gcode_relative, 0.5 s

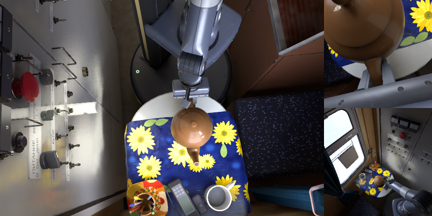R 216 -260 108, 22 -23 -95, -73 -69 0, 17. Camera 307 -480 1079, -16 15 -98, 77 63 -3

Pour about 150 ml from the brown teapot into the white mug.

G91 G1 X43.3 Y-54.1 Z54.6 A7.8 B7.7 C15.0 S0.3
